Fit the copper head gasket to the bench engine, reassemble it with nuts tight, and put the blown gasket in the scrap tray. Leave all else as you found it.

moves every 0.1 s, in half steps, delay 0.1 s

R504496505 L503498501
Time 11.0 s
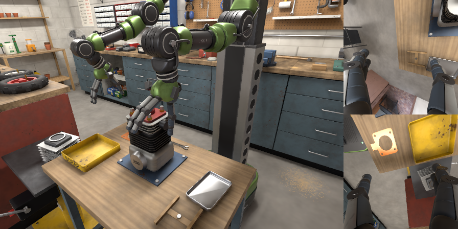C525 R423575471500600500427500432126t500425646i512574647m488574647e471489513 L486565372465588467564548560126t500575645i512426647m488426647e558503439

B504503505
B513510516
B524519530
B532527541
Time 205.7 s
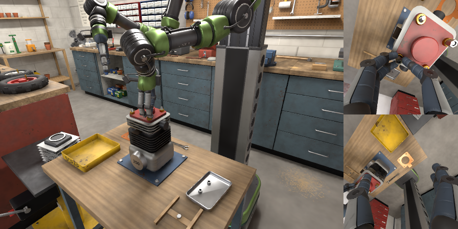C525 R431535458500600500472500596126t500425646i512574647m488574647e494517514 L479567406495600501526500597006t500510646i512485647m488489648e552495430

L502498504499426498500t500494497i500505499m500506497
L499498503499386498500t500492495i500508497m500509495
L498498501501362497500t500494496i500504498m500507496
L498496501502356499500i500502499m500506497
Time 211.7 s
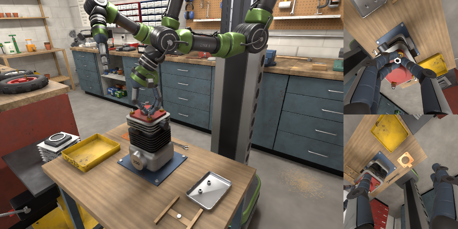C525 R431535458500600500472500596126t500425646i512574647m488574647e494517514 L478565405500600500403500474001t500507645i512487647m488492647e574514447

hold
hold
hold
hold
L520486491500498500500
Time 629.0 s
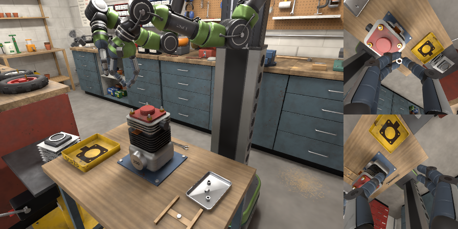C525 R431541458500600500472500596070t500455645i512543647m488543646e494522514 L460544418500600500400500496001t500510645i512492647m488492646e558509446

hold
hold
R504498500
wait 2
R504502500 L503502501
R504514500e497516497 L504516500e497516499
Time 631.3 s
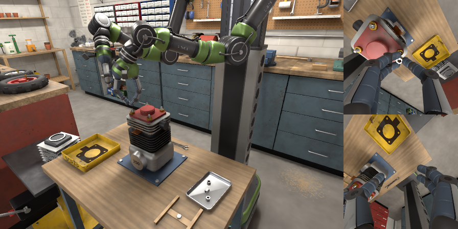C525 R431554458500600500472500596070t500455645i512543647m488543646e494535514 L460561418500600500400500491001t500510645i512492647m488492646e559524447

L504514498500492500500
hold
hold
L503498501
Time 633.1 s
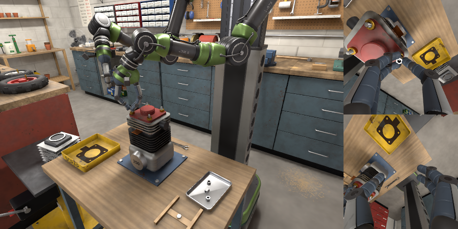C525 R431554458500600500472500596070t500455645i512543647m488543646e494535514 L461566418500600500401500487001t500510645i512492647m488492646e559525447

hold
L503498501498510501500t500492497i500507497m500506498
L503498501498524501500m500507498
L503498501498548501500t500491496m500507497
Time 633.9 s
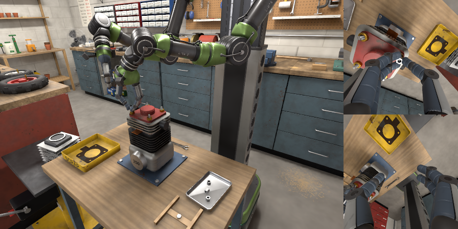C525 R431554458500600500472500596070t500455645i512543647m488543646e494535514 L461567418500600497404500528001t500510645i512493647m488493646e559524445

L505498502495622504500
L507498501498624505500
L507498501498626505500
L507498501498626505500
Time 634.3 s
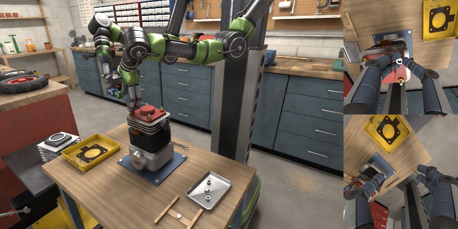C525 R431554458500600500472500596070t500455645i512543647m488543646e494535514 L461567419495600496443501582001t500510645i512493646m488493646e554519441

L508498499500626504500
L508498499500624506500
L507498497502618506500
L506498500502586504500
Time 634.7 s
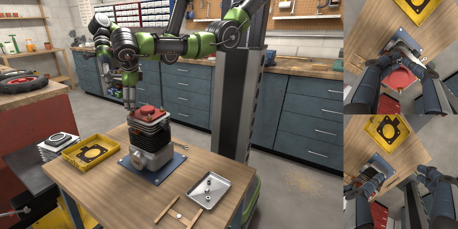C525 R431554458500600500472500596070t500455645i512543647m488543646e494535514 L462567419490600500509501600001t500510645i512493646m488493646e546510436

hold
hold
Lt500492497i500505497m500504498
Li500506497m500505499
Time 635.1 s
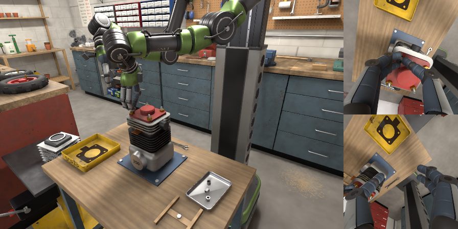C525 R431554458500600500472500596070t500455645i512543647m488543646e494535514 L462567419490599504537500593001t500510645i512493646m488493646e541503434

hold
Lt500496498i500503498m500503499
L505496502500496500500t500501500i500501500m500500499
L505496502500488500500t500502500i500499500m500499499
L503496503500476500500t500503500i500497500m500497500
L503498503499450498500t500504500i500496500m500496500
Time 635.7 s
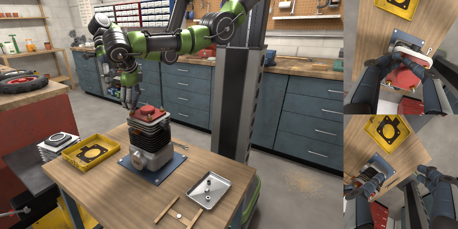C525 R431554458500600500472500596070t500455645i512543647m488543646e494535514 L462567419490599503536501593003t500512645i512491647m488491646e541504434

L502498504500414496500t500506500i500492500m500493500
L500498504500384496500t500504500i500491500m500492500
L500498504502368495500i500494500m500495501
L499498503504362494500i500498500
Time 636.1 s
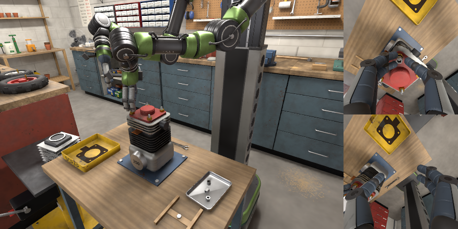C525 R431554458500600500472500596070t500455645i512543647m488543646e494535514 L461567419492600499497501600016t500517645i512484647m488485646e547511436

L498498501505360496500t500501500
L497498499505360496500i500501500
L499498498506360498500
L500498500506384500500
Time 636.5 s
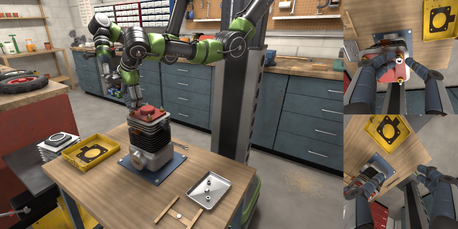C525 R431554458500600500472500596070t500455645i512543647m488543646e494535514 L461567419498600496428501569019t500518645i512482647m488482647e555520441

L500498500503426503500
hold
hold
L504498500500498500500
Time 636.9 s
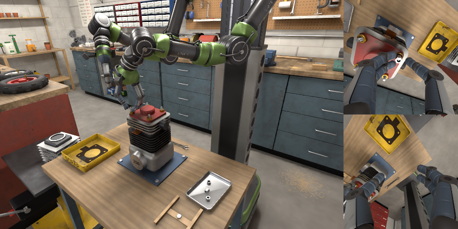C525 R431554458500600500472500596070t500455645i512543647m488543646e494535514 L460567419499600498403500524019t500519645i512483647m488482647e559524445

hold
hold
L506500498502458499500t500497501i500504500m500505500
L505500496504424500500t500496501i500505500m500506500
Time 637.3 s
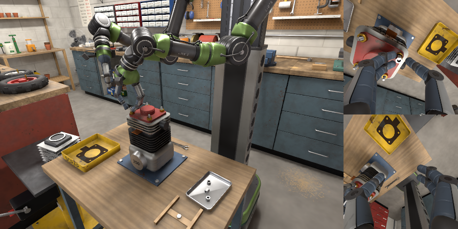C525 R431554458500600500472500596070t500455645i512543647m488543646e494535514 L460567419499600498403500523019t500518645i512483647m488482647e559524445

L503500497504424500500t500496500i500505500m500506499
Lt500494500i500505500m500506500
L503498501500484500500t500494500i500505500m500506500
L503498501498508501500t500495500i500505500m500505500
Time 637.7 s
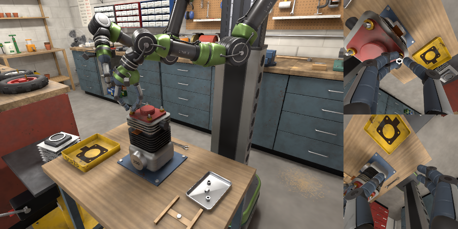C525 R431554458500600500472500596070t500455645i512543647m488543646e494535514 L461567418500600500401500487007t500513646i512489647m488489647e560525447

L503498503497550499500t500499500i500503500m500506500
L503500503496594500500t500495497i500504498m500504498
L504500505494628502500t500490495i500507496m500507496
L504498505495642504500t500487494i500509496m500507496
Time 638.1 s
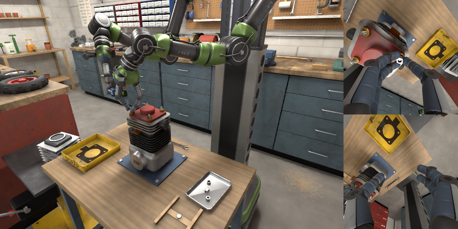C525 R431554458500600500472500596070t500455645i512543647m488543646e494535514 L461567418501600498401501517002t500511646i512491647m488493647e559524446

L506496504496646506500t500486494m500507496
L506496504496648506500t500487494
L508496503499648507500i500509496m500507497
L509496501499648507500
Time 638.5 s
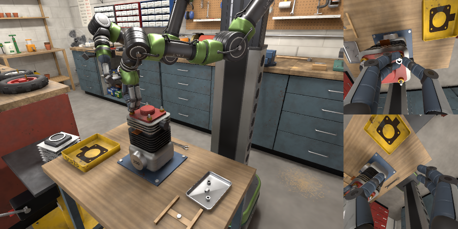C525 R431554458500600500472500596070t500455645i512543647m488543646e494535514 L461567419496600496445501583000t500510645i512491646m488493646e554519441

L508496499501648508500
L507496497503642507500
L508494499503602503500
L506494500503558501500
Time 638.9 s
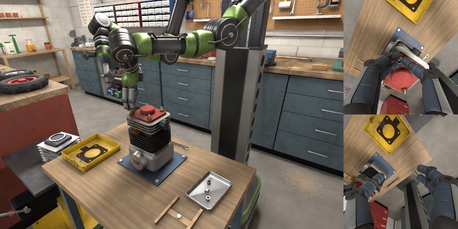C525 R431554458500600500472500596070t500455645i512543647m488543646e494535514 L462567419490599502522501597000t500509645i512491646m488493646e545508435

hold
Lt500490496i500508497m500506498
Lt500492497i500506497m500504498
Li500507497
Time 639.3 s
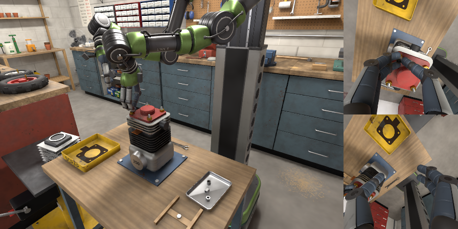C525 R431554458500600500472500596070t500455645i512543647m488543646e494535514 L462567419490599504538500593000t500509645i512491647m488493646e541503434

hold
hold
L504494500
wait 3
L504494500498498501500t500496498i500504498m500502499
L504494500500492500500t500499500i500501500m500501500
L503494501500482500500t500501500i500498500m500498500
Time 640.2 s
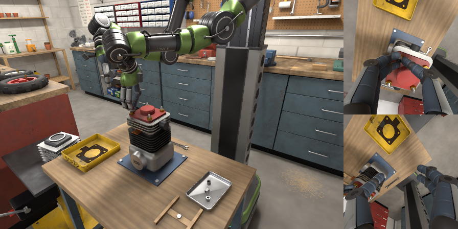C525 R431554458500600500472500596070t500455645i512543647m488543646e494535514 L462567419491599504538500593001t500510645i512490647m488492646e541503434

L503496501500464500500t500503500i500497500m500497500
L501498502499432498500t500504500i500496500m500496500
L501500502498398496500t500507500i500493500m500493500
L499500503500374494500i500495500m500492500
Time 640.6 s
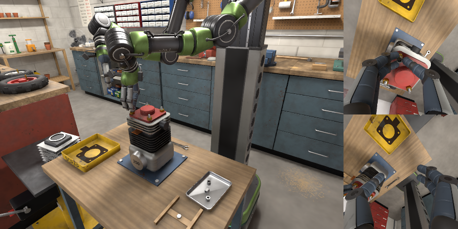C525 R431554458500600500472500596070t500455645i512543647m488543646e494535514 L462566419491600502521500598007t500513645i512487647m488489646e543507435

L499498503502364495500m500495500
L499498503505362496500
L501498502505362496500
L500498500507360497500
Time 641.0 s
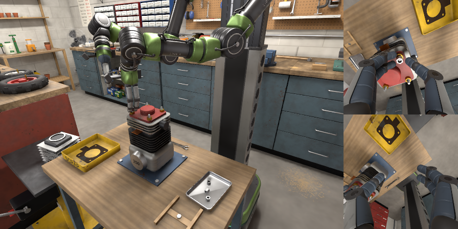C525 R431554458500600500472500596070t500455645i512543647m488543646e494535514 L461567419495600496451501587019t500518646i512483647m488483646e552517439

L499498498506368498500
L499498498504404500500
hold
L501498502501480502500
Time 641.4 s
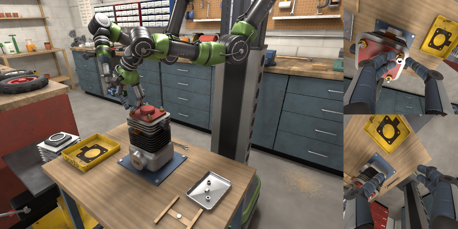C525 R431554458500600500472500596070t500455645i512543647m488543646e494535514 L461567418500600498405501532019t500519646i512483647m488483646e558523444

L503498501
hold
hold
L504500498502458499500t500495500i500506500m500505500
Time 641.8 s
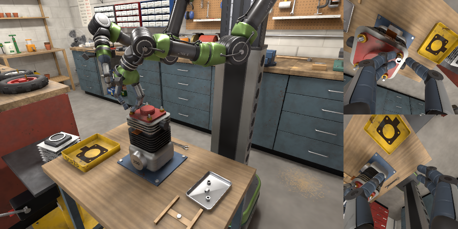C525 R431554458500600500472500596070t500455645i512543647m488543646e494535514 L460567418499600498403500524019t500519646i512483647m488483646e559524445

L506500498504424498500
L504500498504424500500t500495500i500506500m500505500
Lt500495500i500506500m500505500
L503498501501484502500t500495500i500506500m500505500
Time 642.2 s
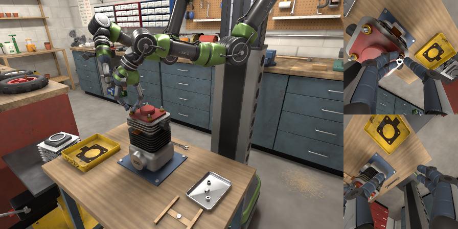C525 R431554458500600500472500596070t500455645i512543647m488543646e494535514 L461567418501600500400501494009t500514646i512488647m488487647e559525447

L503498501498508501500t500495500i500503500m500505500
L503498503497550499500t500500499i500500499m500505500
L502498504496594500500t500498500i500503499m500503500
L504498505494628500500t500493497i500507497m500503498
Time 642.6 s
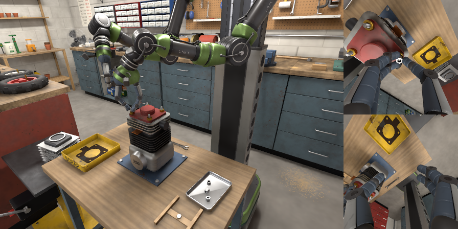C525 R431554458500600500472500596070t500455645i512543647m488543646e494535514 L461567418500600499400500494004t500511646i512490648m488491647e559525447

L504498505493642505500t500488495i500510496m500505497
L506498504496646506500t500487494i500511496m500506496
L506496504497648508500t500487494i500511496m500507497
L508496503499648507500t500487494i500512495m500507497
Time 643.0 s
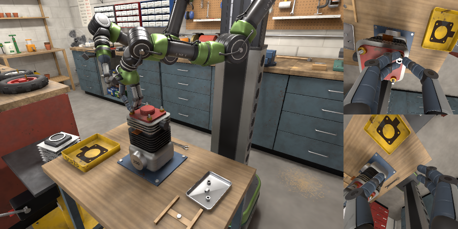C525 R431554458500600500472500596070t500455645i512543647m488543646e494535514 L461567419498600496422501563001t500510645i512491647m488493646e556521442

L507496501499648507500
L508496499501648508500
L508496499503640507500
L508494499504602505500
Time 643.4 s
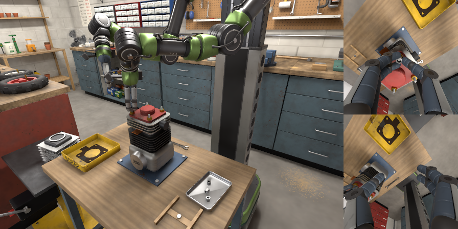C525 R431554458500600500472500596070t500455645i512543647m488543646e494535514 L462567419492600499494501600000t500510645i512492647m488493646e547511437

hold
hold
hold
hold
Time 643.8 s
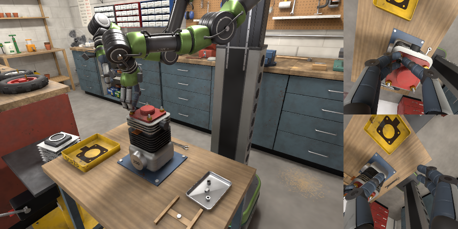C525 R431554458500600500472500596070t500455645i512543647m488543646e494535514 L462567419491599504537499593000t500510645i512492647m488493646e541503434

hold
L503496501498498501500t500494498i500506498m500504499
L503496501498494501500t500501500i500501500m500501500
L503496501498482501500t500502500i500499500m500499500
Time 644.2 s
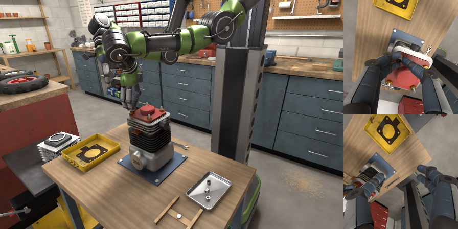C525 R431554458500600500472500596070t500455645i512543647m488543646e494535514 L462567419491599504537500593001t500510645i512491648m488493646e540503434

L503498501500464500500t500502500i500497500m500497500
L501498502499430498500t500503499i500496499m500496499
L500500504500398496500t500507500i500491499m500492500
L500498504501376493500m500491500
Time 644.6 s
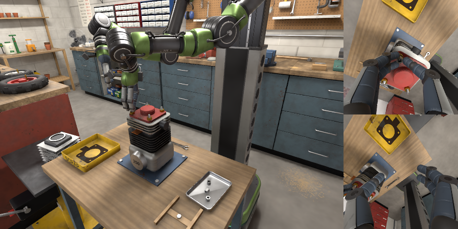C525 R431554458500600500472500596070t500455645i512543647m488543646e494535514 L462567419491600501514501599008t500513645i512488647m488489646e543507435

L499498503502364495500i500495500m500494501
L499498503504362494500t500501500i500499500
L500498500505360496500
L499498498506360498500
